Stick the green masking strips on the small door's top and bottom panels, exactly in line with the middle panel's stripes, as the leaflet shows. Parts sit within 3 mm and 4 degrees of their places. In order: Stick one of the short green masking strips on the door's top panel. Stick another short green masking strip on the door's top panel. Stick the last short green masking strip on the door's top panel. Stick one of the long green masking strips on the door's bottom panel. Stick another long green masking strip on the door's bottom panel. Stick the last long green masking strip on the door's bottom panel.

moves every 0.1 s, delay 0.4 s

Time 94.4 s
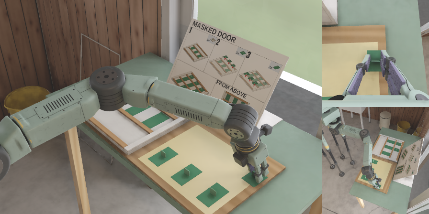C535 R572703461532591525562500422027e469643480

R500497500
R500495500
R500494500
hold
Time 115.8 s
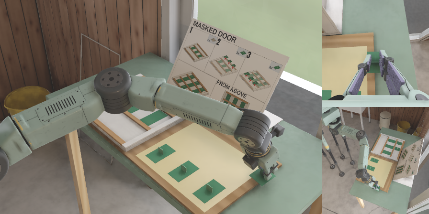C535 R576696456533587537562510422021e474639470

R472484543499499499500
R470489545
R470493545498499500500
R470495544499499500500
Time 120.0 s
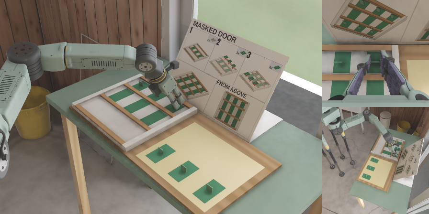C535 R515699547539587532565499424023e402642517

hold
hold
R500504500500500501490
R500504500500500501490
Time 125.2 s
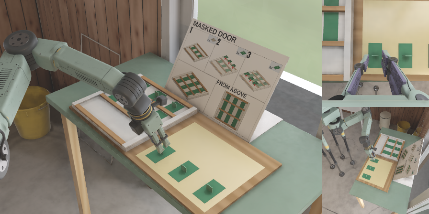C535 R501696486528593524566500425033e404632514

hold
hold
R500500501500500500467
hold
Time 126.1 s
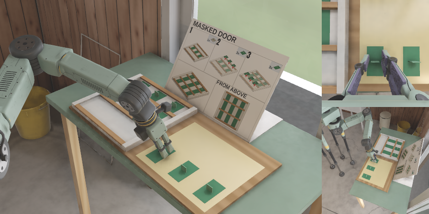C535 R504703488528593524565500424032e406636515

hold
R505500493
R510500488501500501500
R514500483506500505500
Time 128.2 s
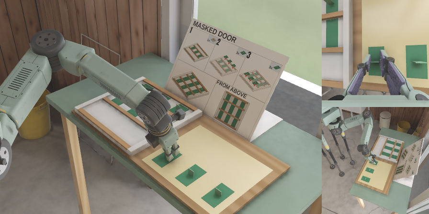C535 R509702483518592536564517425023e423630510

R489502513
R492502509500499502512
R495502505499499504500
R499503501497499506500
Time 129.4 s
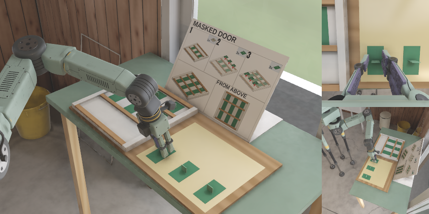C535 R504703489522596518565500424033e409636515

R502498493511500509500
R503501493510500507500
R501505497
R500507500501500501500
R500508500
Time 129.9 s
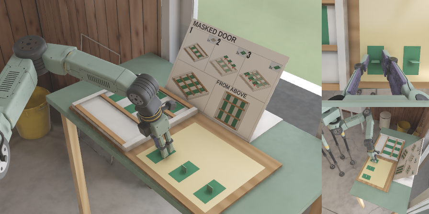C535 R504703489521596518565500424033e411635514

hold
hold
R502509498501500501462
R504510496502500502500
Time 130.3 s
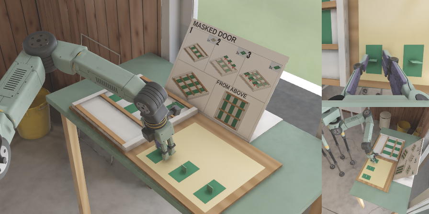C535 R505703486513595528565513425036e418632512

R506510493503500503500
R507510492504500504500
R508509491507501505500
R508508491508502505500
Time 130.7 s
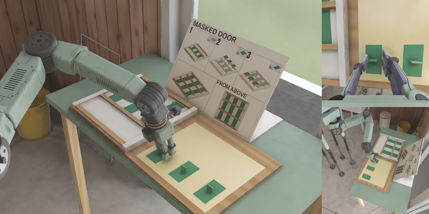C535 R505703486513595528565514425037e419632512

R503503497506501504500
R497496504503500502500
R496492504
R498491501
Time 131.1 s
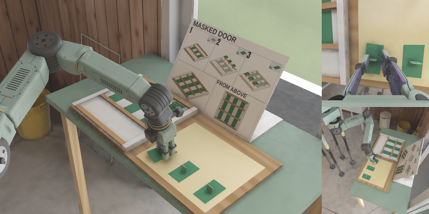C535 R506703485508594532564519426023e424631510

R500495500
hold
hold
hold
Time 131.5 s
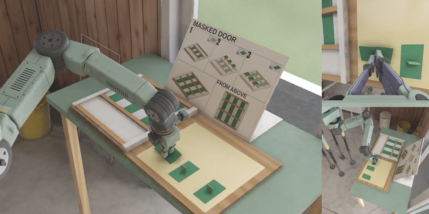C535 R507703484505593536563526427002e427629508

R498491502498493499500
R494482506495485498500
R486476515494482497500
R479476523493482497500
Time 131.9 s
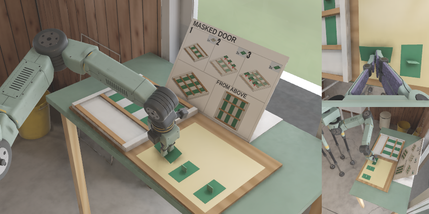C535 R507701485505593537563526427001e427628507

R474479529493482497500
R472484531494482498500
R471488532494481498500
R470490533494481498500
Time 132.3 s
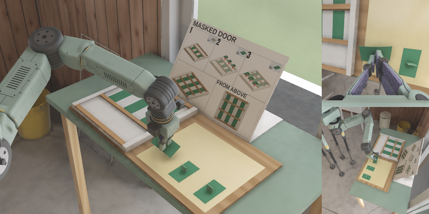C535 R504695487502595532575520437001e423626508

R470493533493482498500
R469494533493482498500
R470496533494482497500
R469496534494481497500e466509501
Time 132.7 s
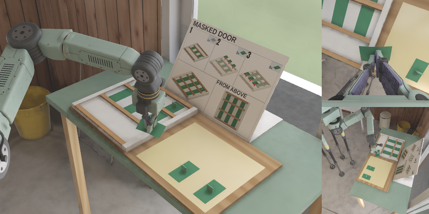C535 R493688500499597523590512457001e407624511

R469498534494482498500
R470500534494482498500
R470501534494482498500
R470502533494482497500
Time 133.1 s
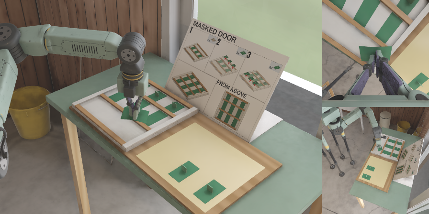C535 R480685513498599513598505481001e391626512

R469503535494481497500
R470505534494481497500
R471508533494482498500
R472511532494482498500
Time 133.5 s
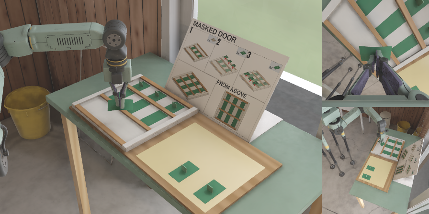C535 R469685525499600505600501503001e379630512

R476513527494482497500
R481515520494482497500
R488514512494482497500
R494512507494483498500
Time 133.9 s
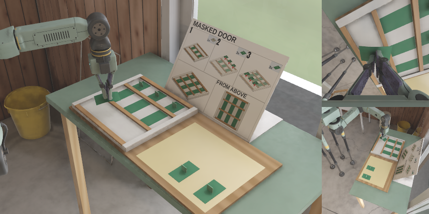C535 R455687541503600495595498532001e369634511

R498507502496489499500
R500504501
hold
hold
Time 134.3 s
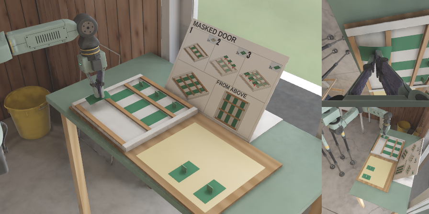C535 R448692549509599488585499553001e364639510

hold
hold
hold
R498502496500499499500
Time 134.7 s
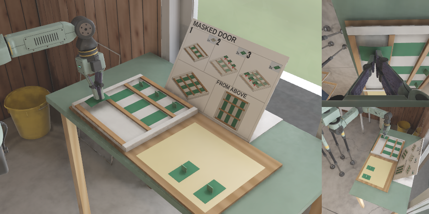C535 R447694550512598485577500563001e363640510

R496505494500498499500
R496508495
R498510498
R500510500
R500509500
hold
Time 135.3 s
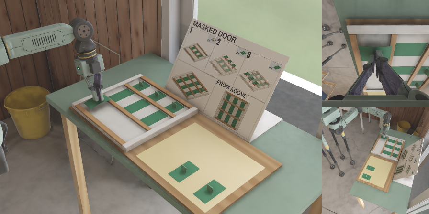C535 R446695549513598485576499564001e362640510

hold
R500500500
hold
hold
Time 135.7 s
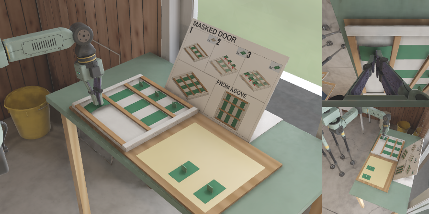C535 R446700548513598485576500565001e361642510

R500501500
R500502500
R500503500
R499504500
R499504500
R500503500
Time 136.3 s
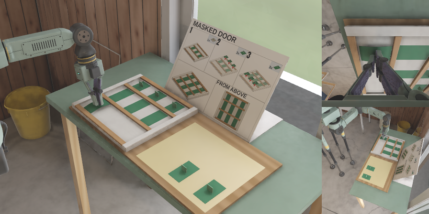C535 R445700548513598485576500565001e361642509

R500502500
R500502500
hold
hold
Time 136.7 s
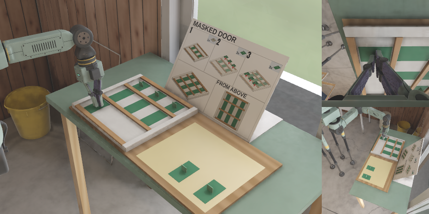C535 R445701548513598485576499565001e360643510

hold
hold
hold
R500503500
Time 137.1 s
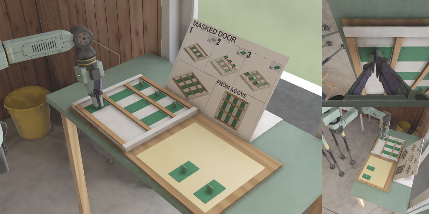C535 R445702548513598485576499565001e360643510

R500504500
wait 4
R500501500
R500498500
R500497500
hold
hold
R500500500
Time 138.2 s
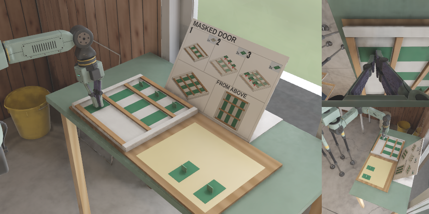C535 R445702548513598485576499565001e360643510

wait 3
R500500500500500500528
hold
R500500500
hold
hold
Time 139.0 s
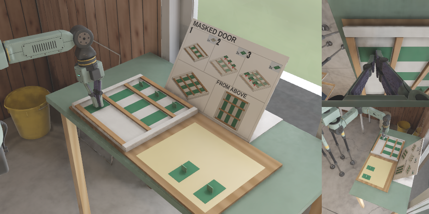C535 R445702548513598485576500565001e361643510

hold
R501498499500503500500
R502489497502509500500
R508480492505515500500
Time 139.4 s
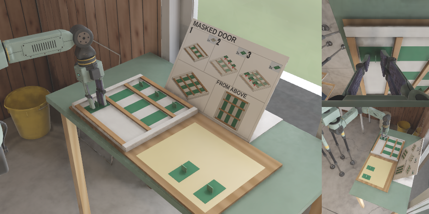C535 R445701548513598486576499565032e360643509

R517473481506518499500
R525474470506518499500
R531479463506518500500
R535484459506518500500
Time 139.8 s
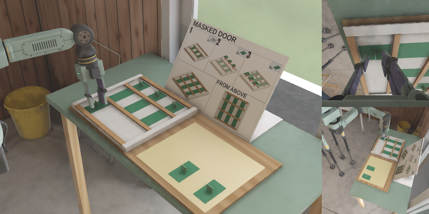C535 R446698548512598486581498558034e361642510

R536489459506518500500
R536492459506518499500
R536494459506518499500
R537495457506518499500e530495506
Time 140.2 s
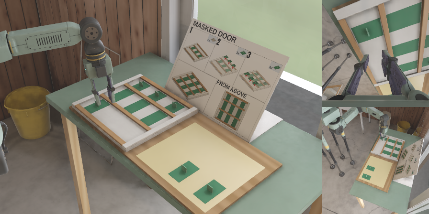C535 R457689535510599493593493535034e365636510

R537497457505517499500
R537498458505518499500
R537500458506518499500
R537501458506518499500
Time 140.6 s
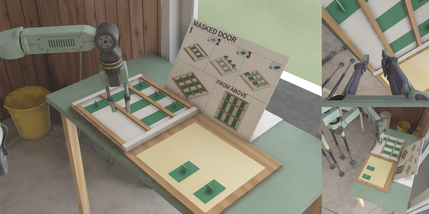C535 R472685518509600500599491510034e374631511

R537503459506517499500
R537504459506518499500
R537505459506518499500
R538507458506518499500
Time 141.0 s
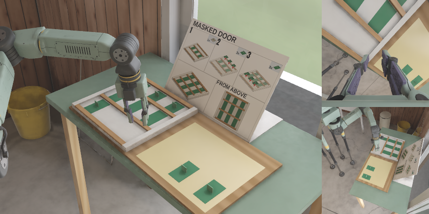C535 R485685503511599505599490487034e389628513

R538509459506518499500
R536512463506518499500
R531513469506518499500
R524514477506517499500
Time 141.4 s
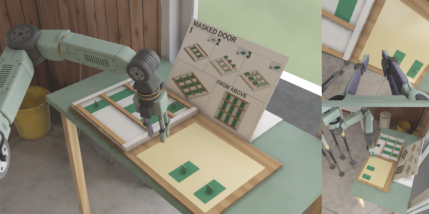C535 R502687484514598511591492458034e408626512

R516513488506517499500
R509511494505515499500e509509499
R504507498502509499500
R501503500
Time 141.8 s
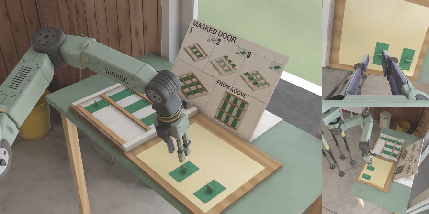C535 R516692469517597516577497436034e427626507

hold
hold
R500500500
hold
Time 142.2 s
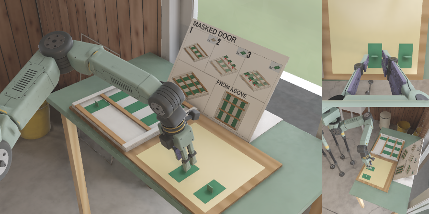C535 R520696467521596518565500424034e432629506

hold
R504508500507500505503
R507516500512500509500
R507517498509500508500
R503513499
R501509500
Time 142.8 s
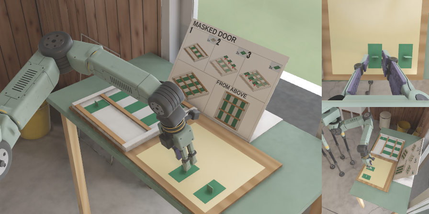C535 R520696467521596518565500424034e431629506

R501508499
R501508499
R500507500
R500508500
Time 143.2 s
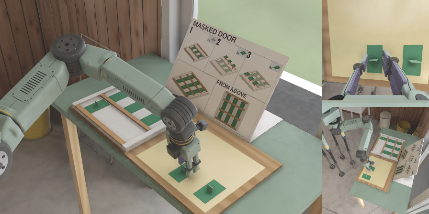C535 R522702467512595528565514425037e441629501

hold
R500507500501500501500
hold
R500507500501500501461
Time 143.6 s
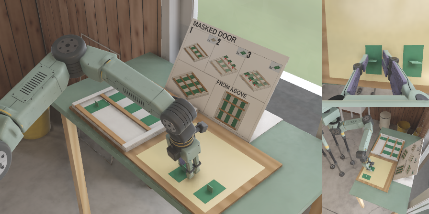C535 R522703467513595528565513425037e441630501

R501508498
R504509496502500502500
R506509493504500503500
R508509491506500504500
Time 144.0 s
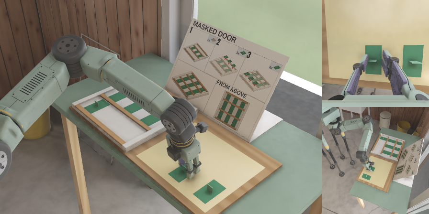C535 R522703467513595528565513425038e442630501

R508509491507501505500
R501502500500500500500
hold
hold
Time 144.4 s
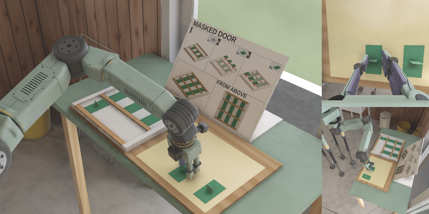C535 R522703467511595529565515425035e443630500

hold
R501501501
hold
R501499501
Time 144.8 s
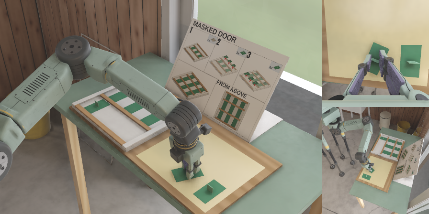C535 R524703465510595529564516425020e444629499

R500498500
R500495500
R500494500
R500494500
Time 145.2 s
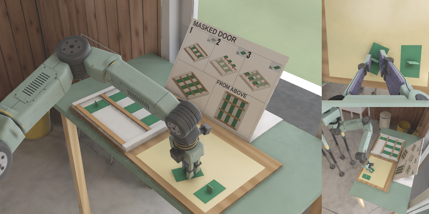C535 R524703465510595530564516425020e445629499

R500495500
R500494500
hold
hold
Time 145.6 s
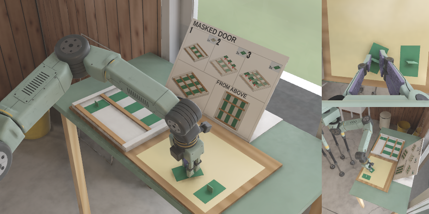C535 R524702465511595530564517425020e444629499

hold
hold
hold
hold
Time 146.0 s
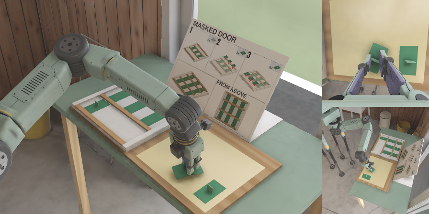C535 R524699466510595530565517425020e444628498

hold
R499500500
hold
R500500501
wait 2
R495491504499497500500e494505506
R489482510498494499500e486508512
R479478522497493498500e472504518
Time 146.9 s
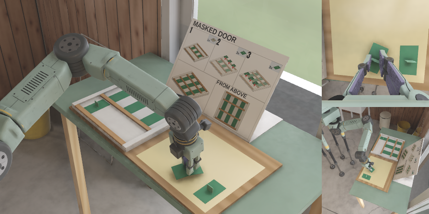C535 R523699466510595530564517425020e444627498

R470480532497493499500
R464483539497493499500
R462487541498493499500
R462491541498493499500
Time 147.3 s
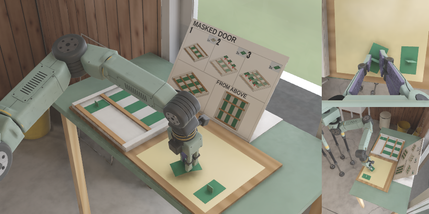C535 R522696467510595529568515428020e441629501

R462493541497493499500
R462495541497492499500
R462496541497492499500
R462498541498493499500
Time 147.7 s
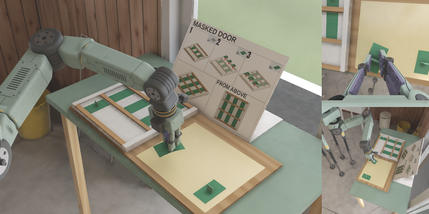C535 R510689480510596526574511433020e422628509

R462500541498493499500
R461502541498493499500e453513501
R462502541497493499500e456514499
R462505541497493499500
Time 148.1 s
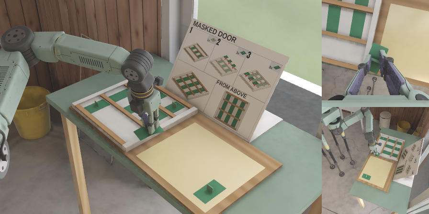C535 R494687496510597524580506441020e401628513

R463508540498493500500
R468512534499496500500
R476513526
R485513517
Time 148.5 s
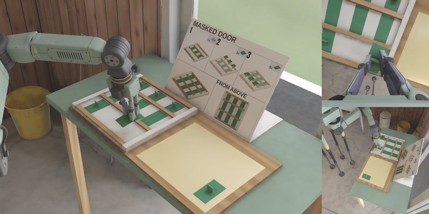C535 R478686513510597521586502449020e381633513

R491512510
R496509504
R499505501
hold
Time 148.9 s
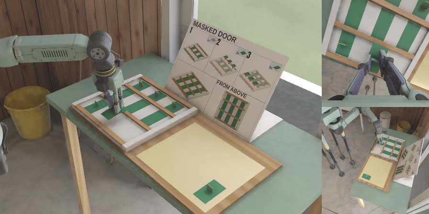C535 R463691529509598519589500455020e368638511

hold
hold
hold
hold
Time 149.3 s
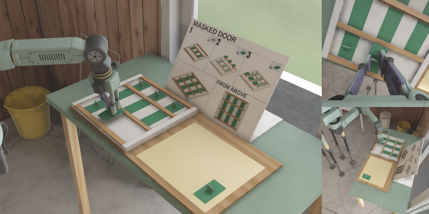C535 R461695532509598519589500455020e366640511

R500502499499499500500
R500505498
R500507499
R500508499
R500508500
R500507500
R500504500
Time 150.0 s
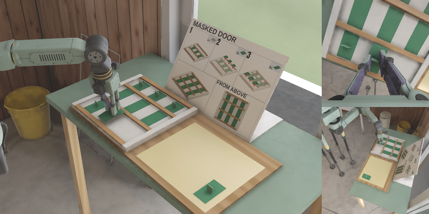C535 R461695532509598518590500456020e366640511

hold
hold
hold
hold
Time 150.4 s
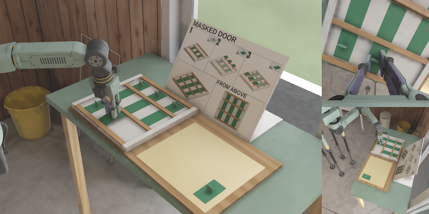C535 R461699532509598518590500456020e366642511

R499501500
R499503500
hold
R500503499500501500510
hold
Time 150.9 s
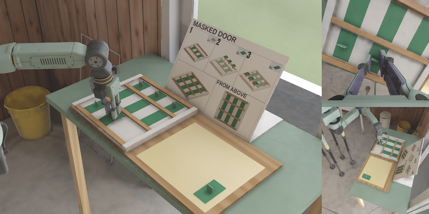C535 R461699531509598518590500456020e366642511

R500503500
R500503501
R500504500
R500504500499500500492
